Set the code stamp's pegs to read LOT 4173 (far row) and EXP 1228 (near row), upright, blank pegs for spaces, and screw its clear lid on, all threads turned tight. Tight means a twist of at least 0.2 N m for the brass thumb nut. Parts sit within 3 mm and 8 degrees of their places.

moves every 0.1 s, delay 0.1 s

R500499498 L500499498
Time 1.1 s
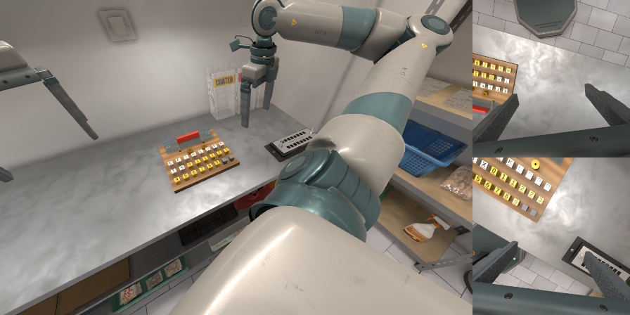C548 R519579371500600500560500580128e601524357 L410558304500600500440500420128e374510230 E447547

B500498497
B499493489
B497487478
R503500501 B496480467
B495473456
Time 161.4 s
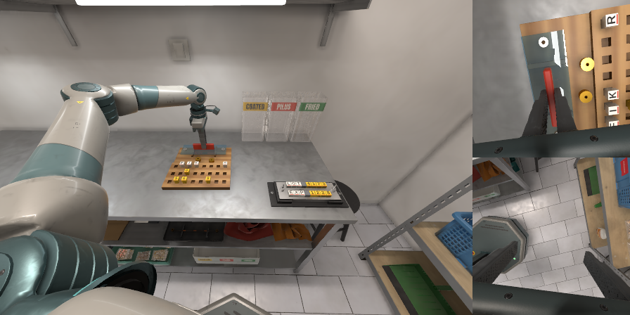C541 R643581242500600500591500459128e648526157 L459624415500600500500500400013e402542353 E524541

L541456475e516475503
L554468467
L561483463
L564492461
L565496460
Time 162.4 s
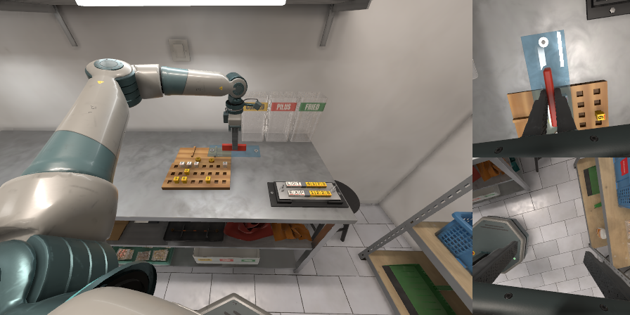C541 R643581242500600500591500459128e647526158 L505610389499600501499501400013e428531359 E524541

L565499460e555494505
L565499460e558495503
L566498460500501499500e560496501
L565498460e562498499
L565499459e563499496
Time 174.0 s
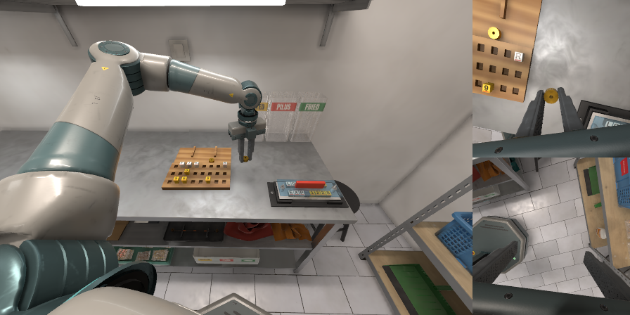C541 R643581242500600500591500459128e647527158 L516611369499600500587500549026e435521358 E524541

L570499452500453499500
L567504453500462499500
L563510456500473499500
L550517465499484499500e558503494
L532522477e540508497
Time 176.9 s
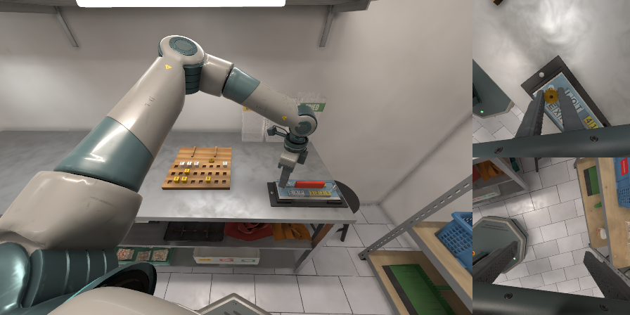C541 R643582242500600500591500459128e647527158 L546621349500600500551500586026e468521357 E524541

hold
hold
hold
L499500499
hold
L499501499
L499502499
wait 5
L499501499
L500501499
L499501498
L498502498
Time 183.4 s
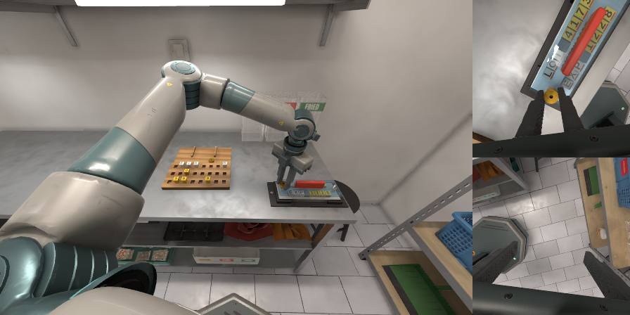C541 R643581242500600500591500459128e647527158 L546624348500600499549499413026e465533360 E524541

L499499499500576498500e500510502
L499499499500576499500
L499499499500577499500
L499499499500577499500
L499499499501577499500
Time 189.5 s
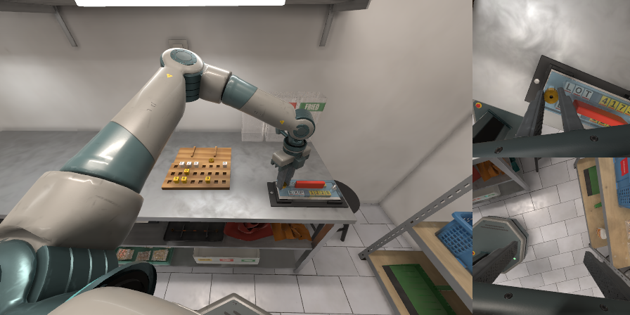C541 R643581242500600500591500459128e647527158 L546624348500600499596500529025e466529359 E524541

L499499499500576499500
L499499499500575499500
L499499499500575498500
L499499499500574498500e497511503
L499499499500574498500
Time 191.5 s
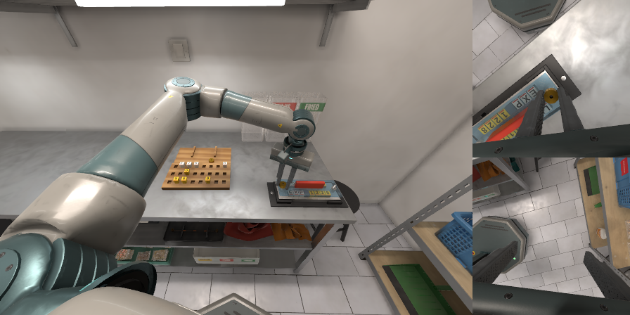C541 R643582242500600500591500459128e647527158 L546624348500600499420500559025e463543362 E524541

L499499499500565498500
L499499499500553499511e501503500
L499499499500534499500
hold
hold
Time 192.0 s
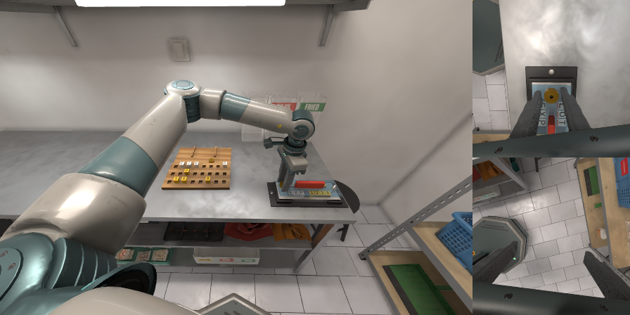C541 R643581242500600500591500459128e647527158 L546624348500600499494501600036e463544362 E524541

L499499500500499500500
L499499500500484500500
L499499499500466500500
L499499499500448500500
L499499499500436500500e503495499
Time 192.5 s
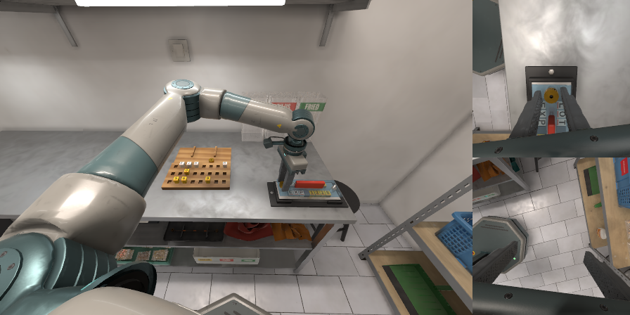C541 R643581242500600500591500459128e647527158 L546624348501600499475501597036e463544362 E524541

L498499500499430501500
L499499500499427501500
L499499499499426500500
L499500499500426500500e502494499
L498500499500426500500
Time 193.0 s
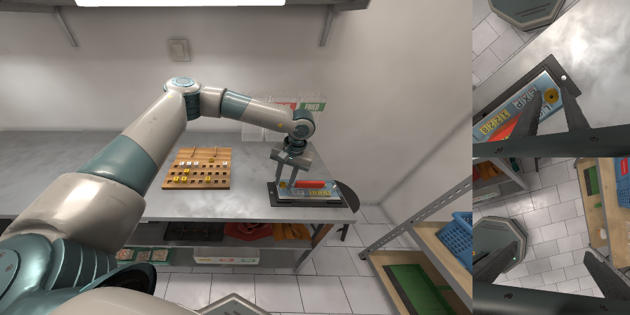C541 R643581242500600500591500459128e647527158 L546624348500600499405500532036e463542362 E524541

L498499499500426500500
L499498500499426500500e501493499
L499499500499426500500
L499499500499426500500
L499499499499426501500
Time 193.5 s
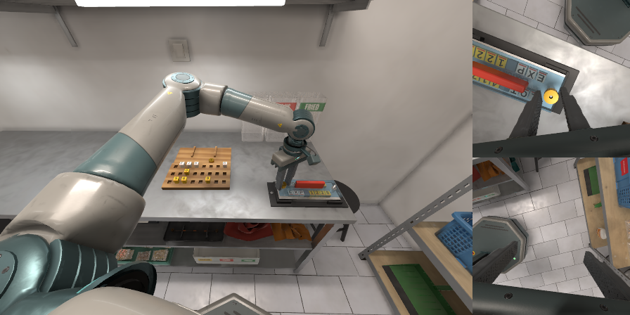C541 R643582242500600500591500459128e647527158 L546624348500600499424500435036e463539362 E524541

L499499499500426501500e503491498
L499499499500426501500
L499499500500426500500
L499499499500426500500e502491498
L498499500500426500500
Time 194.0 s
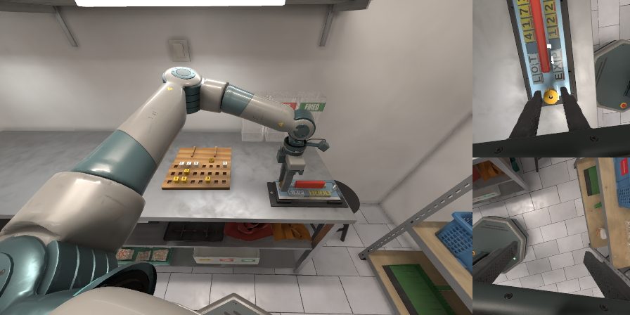C541 R643581242500600500591500459128e647527158 L546624348500600499518499402036e464536361 E524541

L499499499500426500500
L499499499500426500500e504489497
L499499499499426500500
L499499500499426500500
L499499500499425501500
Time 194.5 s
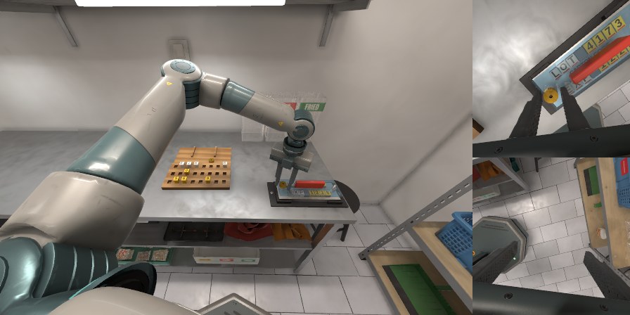C541 R643581242500600500591500459128e647527158 L546624348501600499594499466036e465531360 E524541

L499499500499424501500e506487496
L499499500500423501500
L498499500500424501500
L498499499500433500500
L498499499500446500464
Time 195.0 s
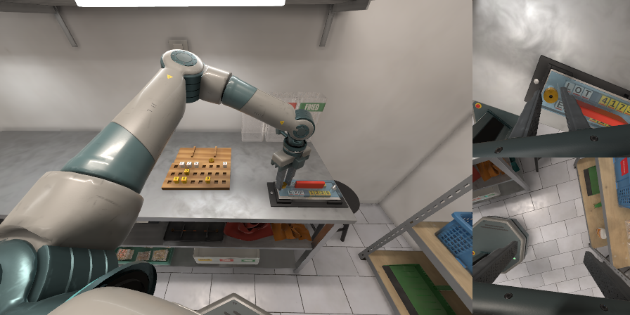C541 R643582242500600500591500459128e647527158 L546624348500600499575500566036e467526358 E524541

L499499500500465500500
hold
hold
hold
hold
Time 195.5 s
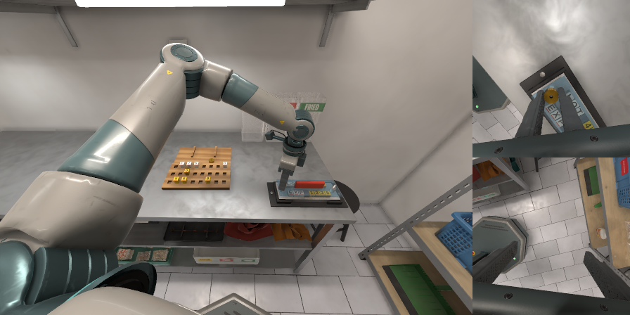C541 R643582242500600500591500459128e647527158 L546624348501600500544500590026e467524358 E524541

hold
L499499499500517500500
L499499499500535500500e499507502
L499499499500555500500
L499499499500566500500
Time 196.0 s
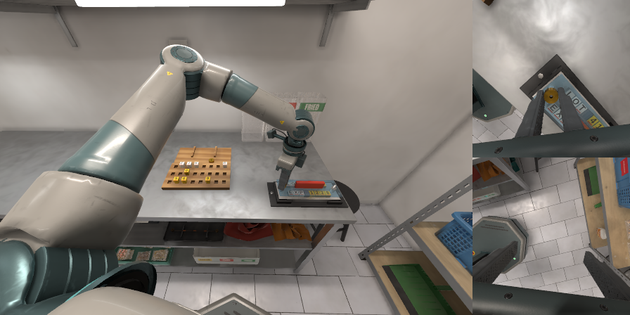C541 R643582242500600500591500459128e647527158 L546624348501600499569500572026e467526358 E524541

L499499499500572499500e498514504
L499499499500574499500
L499499499500574499500
L499499499500574499500
L499499500500574499500e498512503
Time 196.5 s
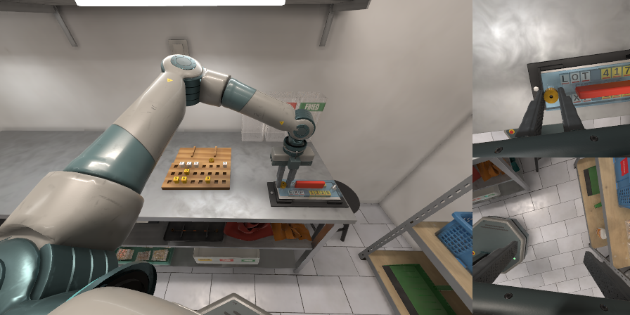C541 R643581242500600500591500459128e647527158 L546624348500600499598500478026e465531360 E524541

L499499500500575498500
L499499500500575498500
L499499499500574498500
L499500499500574498500e499509502
L499500499500574499500
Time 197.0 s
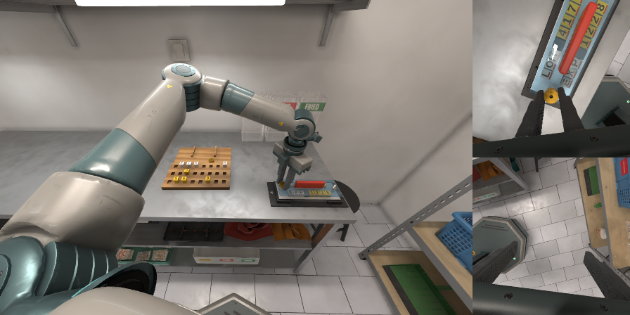C541 R643581242500600500591500459128e647527158 L546624348500600499540499408026e465535360 E524541

L499500499500574499500
L499500499500574499500
L499500499500574499500
L499500499500574499500
L499500499500574499500e501508501
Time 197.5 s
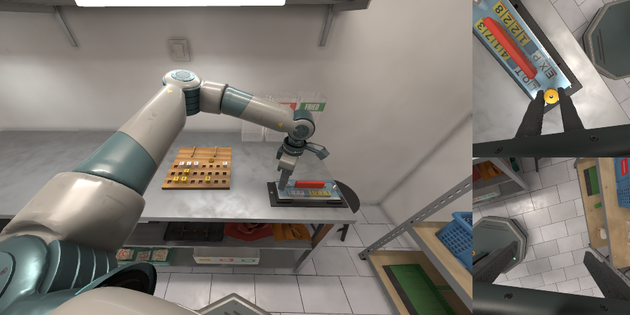C541 R643581242500600500591500459128e647527158 L546624348500600499433500426026e464539361 E524541

L499500499500575499500
L499500499500575499500
L499500499500574499500
L499500499500574499500
L499500499500574499500e499507501
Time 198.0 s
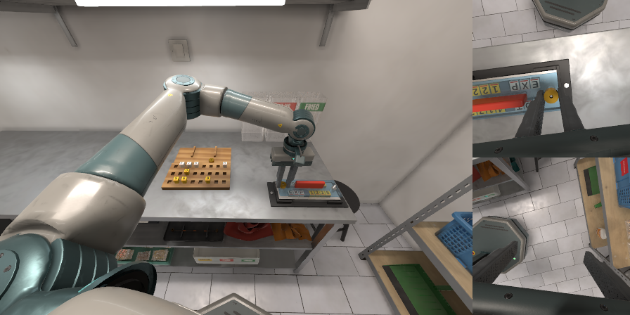C541 R643581242500600500591500459128e647527158 L546624348500600499402500521026e463542362 E524541

L499500499500574499500
L499500499500574499500
L499500499500573499500
L499500499500566499500e498505501
L499500499500555499510
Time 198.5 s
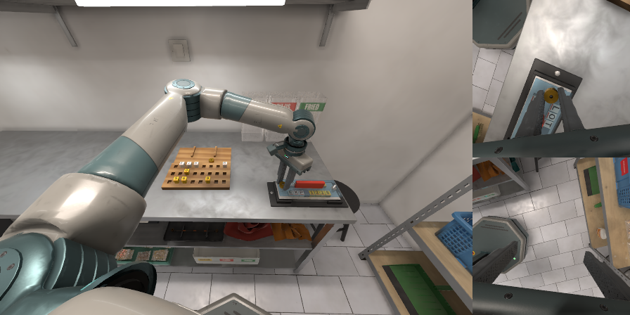C541 R643581242500600500591500459128e647527158 L546624348500600500466500594026e463544362 E524541

L499500499500536499500
L499500499500519499500
hold
L499499500500501500500
L499499500500485500500
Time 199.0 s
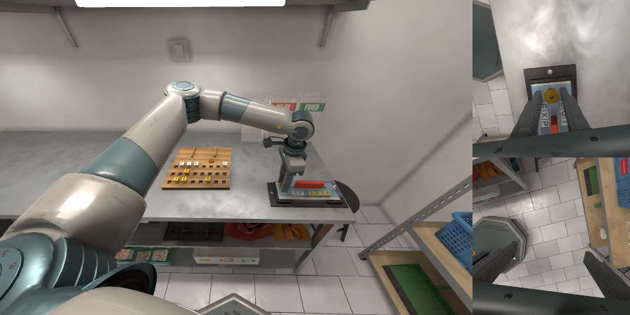C541 R643582242500600500591500459128e647527158 L546625348501600500497500600036e463545362 E524541

L499499500500468500500
L499499499500449500500e503496499
L499499499500437500500
L499498499499430500500
L499498500499428500500
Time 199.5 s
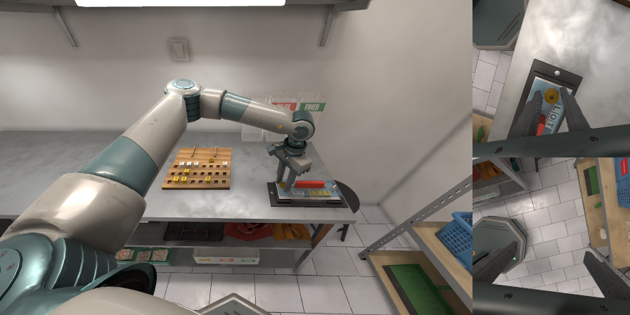C541 R643581242500600500591500459128e647527158 L546624348500600500444500583036e463544362 E524541

L498499500499427500500e502494499
L498499500500426501500
L499499499500426501500
L499499499500426500500
L499499499500426500500e501494499
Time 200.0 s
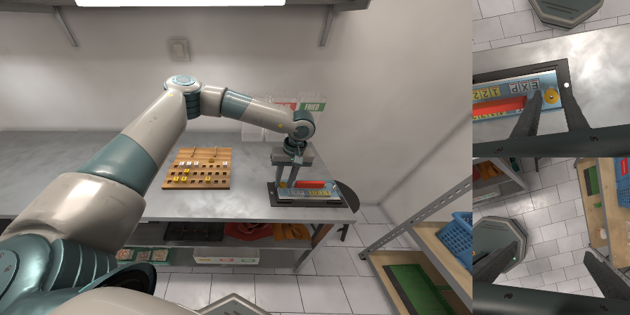C541 R643581242500600500591500459128e647527158 L546624348500600500401500484036e464541362 E524541

L498499500499426500500
L498499500499426500500
L499499500499426500500e501493499
L499499499500426500500
L499499499500426501500
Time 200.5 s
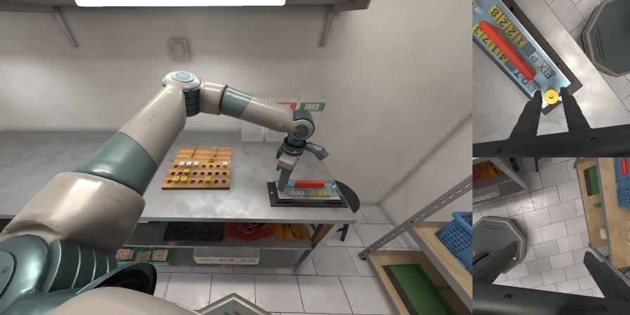C541 R643582242500600500591500459128e647527158 L546624348500600499464499407036e464538361 E524541

L499499499500426501500e503491498
L499499500500426500500
L499499500500426500500
L499499499500426500500e502491498
L499499499500426500500
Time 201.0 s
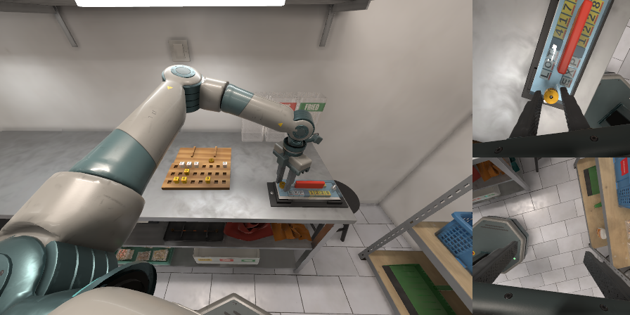C541 R643582242500600500591500459128e647527158 L546624348500600499554499416036e464536361 E524541

L499499499499426500500e504489497
L499500499499426500500
L499499500499426500500
L499499500500426501500
L499499500500425501500e508486495
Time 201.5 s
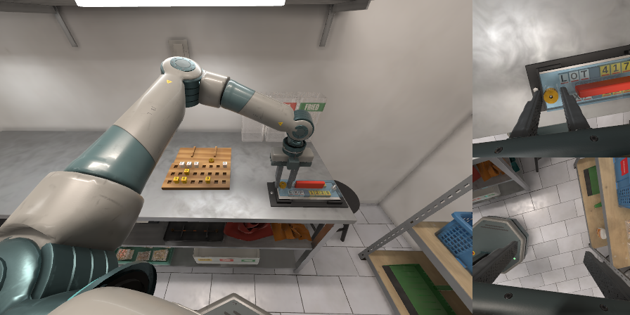C541 R643582242500600500591500459128e647527158 L546624348501600499599499514036e465530359 E524541

L499499500500424501500
L499498500500432500500
L498499499499443500464
L499499499499462500500
L498499500500479500500
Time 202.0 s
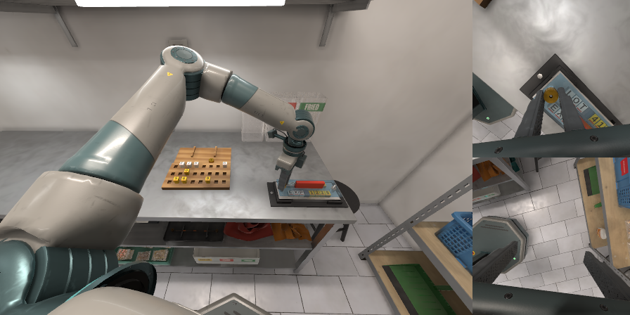C541 R643582242500600500591500459128e647527158 L546624348501600499552500586026e467525358 E524541

hold
hold
hold
hold
L498499499500517500500
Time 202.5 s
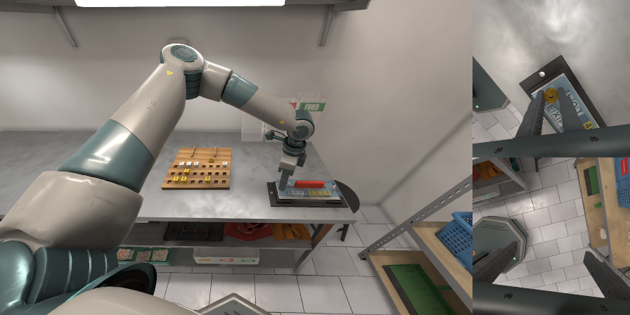C541 R643582242500600500591500459128e647527158 L546624348501600500545500589025e467525358 E524541

L498499499500535500500
L498499499500555500500
L498499499500566500500e498513504
L499500500501572499500
L499500500501574499500
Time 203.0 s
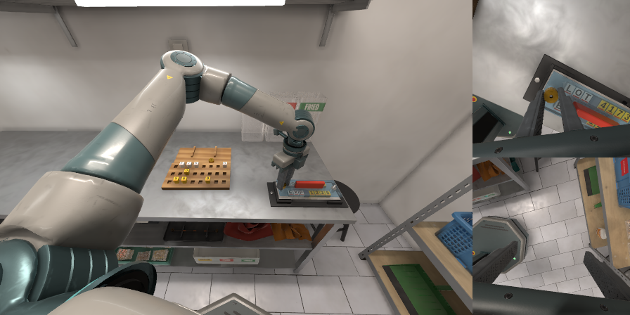C541 R643582242500600500591500459128e647527158 L546624348501600499592500539025e466529359 E524541

L499500500501574499500
L499500500500574499500e498512503
L499500500500574499500
L499500500500574499500
L500500500500574498500
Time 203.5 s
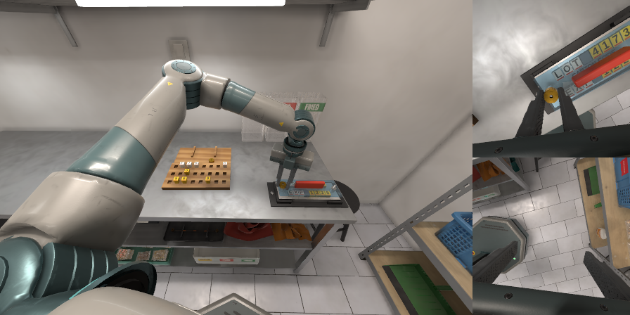C541 R643582242500600500591500459128e647527158 L546624348500600499580500440025e465534360 E524541

L500500500500574498500
L500500499500574498500e498510502
L500500499500574499500
L500500499500574499500
L500500499500574499500
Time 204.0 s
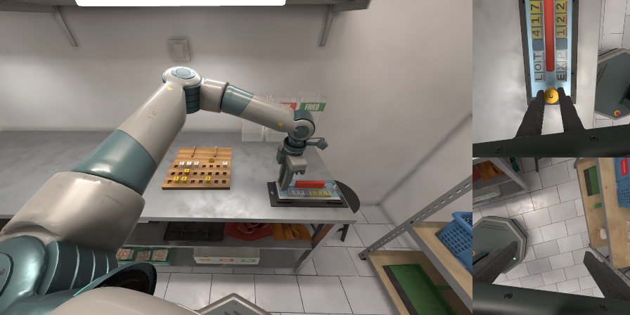C541 R643581242500600500591500459128e647527158 L546624348500600499499499400025e464536361 E524541

L500500499500575499500e498510502
L500500499500575499500
L500500498500574499500
L500500498500574499500e500507501
L500500498500574499500
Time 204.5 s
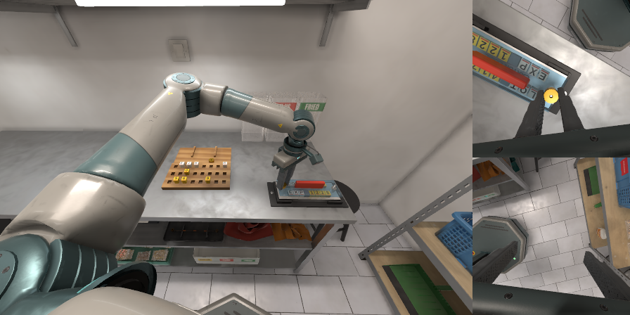C541 R643581242500600500591500459128e647527158 L546624349500600500409500459025e464541362 E524541

L499500498500574499500
L499500498500574499500
L499500498500574499500
L499500498500574499500e499507501
L499500498500574499500
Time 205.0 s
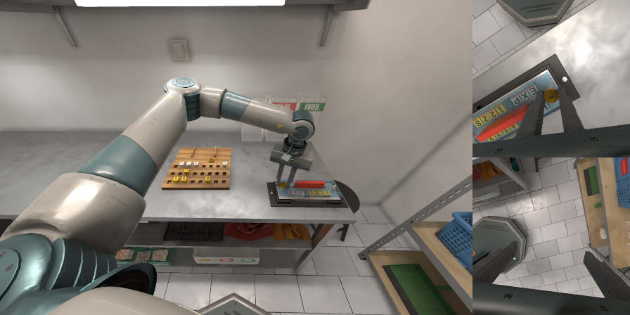C541 R643582242500600500591500459128e647527158 L546624348500600500419500558025e463544362 E524541

L499500498500573499500
L499500499500566500500
L499500499500555500511
L498500499500536500500e500501500
L498500499500519500500
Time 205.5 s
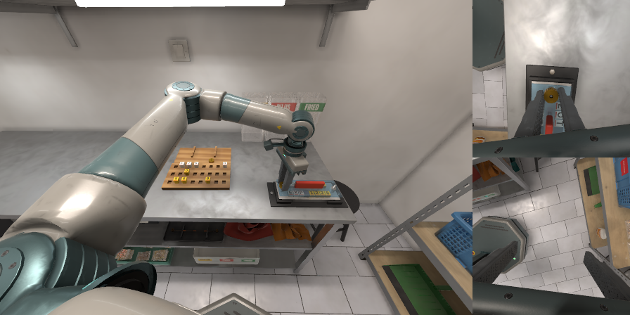C541 R643582242500600500591500459128e647527158 L546625348500600500491500600036e463546362 E524541

L499499499
L499499499500501500500
L499499499500485500500
L499499500500467500500
L499499500500448500500
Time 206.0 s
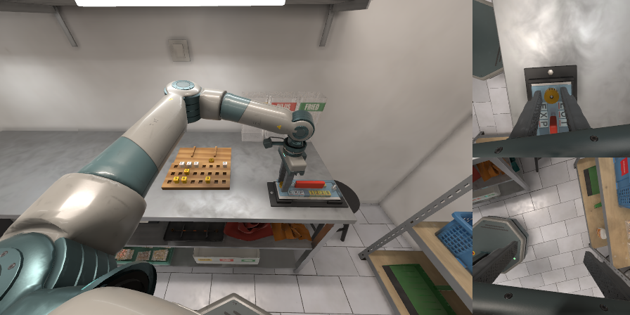C541 R643581242500600500591500459128e647527158 L546625348500600500483500599036e463545362 E524541

L499499500500436500500e503495499
L499499499499429500500
L499498499499426500500
L499499499499425500500
L499499500500425500500e502494499
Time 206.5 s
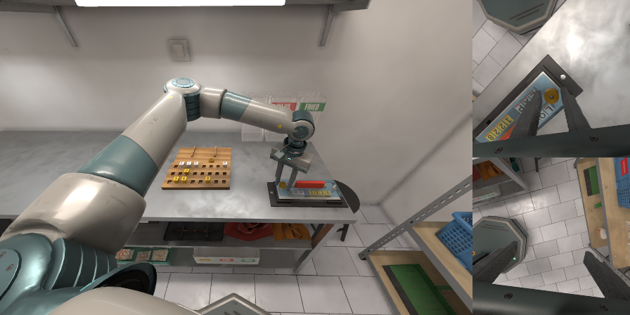C541 R643581242500600500591500459128e647527158 L546624348500600499410501543036e463543362 E524541

L499499500500425501500
L499499499499425501500
L498499499499424500500
L498499500500424500500e501493499
L498499500500424500500
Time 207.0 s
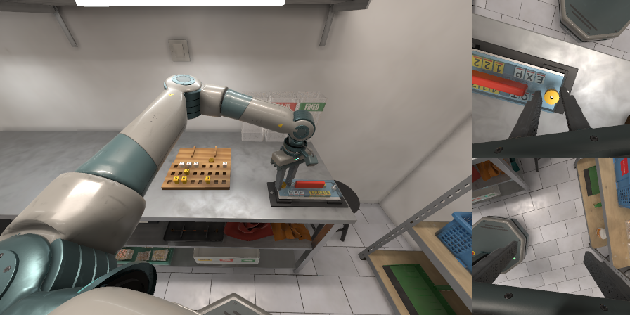C541 R643581242500600500591500459128e647527158 L546624348500600499413500451036e464541362 E524541

L499499500500425500500
L499499499499425500500e504492498
L499499499499425500500
L499499499500424500500
L499499499500424501500
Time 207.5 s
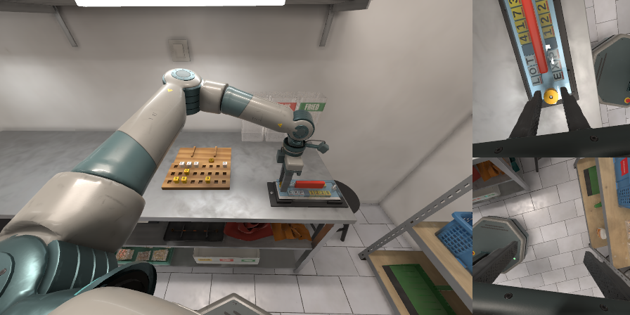C541 R643581242500600500591500459128e647527158 L546624348500600499500499400036e464538361 E524541

L499499499500424501500
L499499500499425500500e503491498
L499499500500425500500
L499499500500425500500
L499499499500425501500e505490497
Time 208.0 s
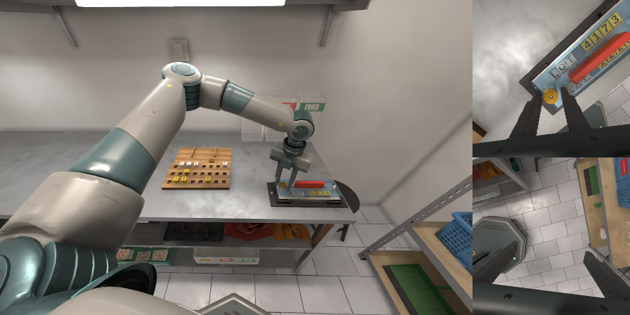C541 R643582242500600500591500459128e647527158 L546625348501600499592499461036e465533360 E524541

L499499499499424500500
L499499500499425500500e505487496
L499499500500432500500
L498499500500443501464
L499499499500461501500
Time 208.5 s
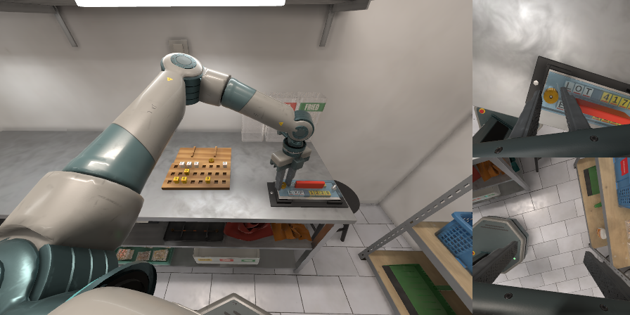C541 R643582242500600500591500459128e647527158 L547625348501600499583499555036e466528359 E524541

hold
hold
hold
hold
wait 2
L498499500500517499500
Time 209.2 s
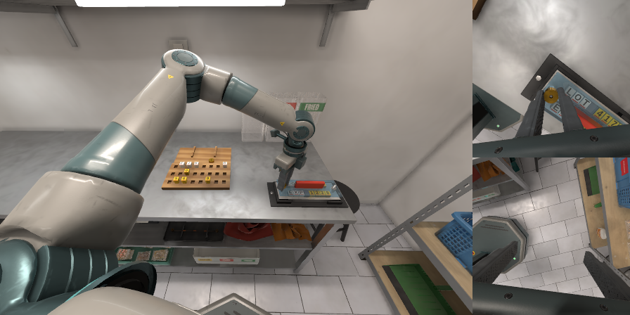C541 R643582242500600500591500459128e647527158 L546625348500600499572500570025e467527358 E524541

L498499500500534499500
L499499500500553499500
L499499500500565499500
L499499500500572499500e497511503
L499499500500575499500
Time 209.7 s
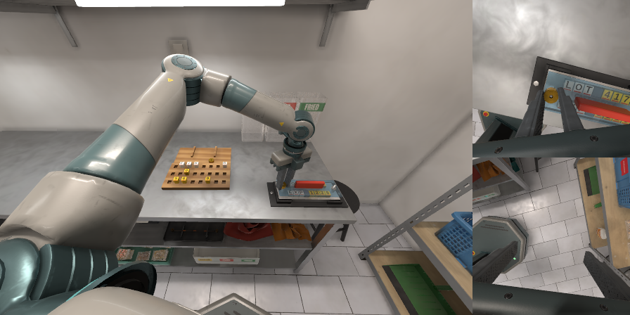C541 R643582242500600500591500459128e647527158 L546625348500600499598500518025e466531360 E524541

L499499499500576498500
L499499499500576498500
L500499499500576498500
L500499499500577498500e499510502
L500499499500577498500
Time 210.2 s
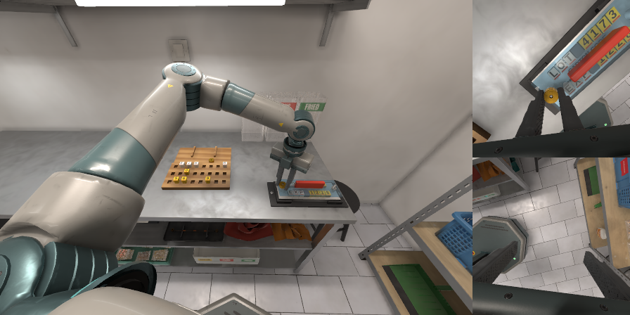C541 R643581242500600500591500459128e647527158 L546625348499600499563500423025e465536361 E524541

L500499499500577498500
L500499499500576499500
L500499499500576499500
L499499499500576499500e498510502
L499499499500575499500
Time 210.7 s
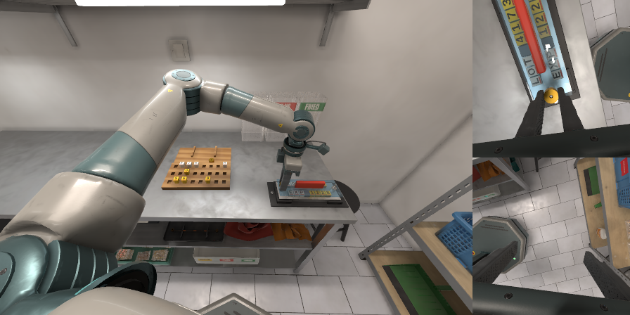C541 R643581242500600500591500459128e647527158 L546625348500600500462500407025e464539361 E524541

L499499499500566499500
L499499499500553499500
L499499499500534499500
L499499499500518499500
hold
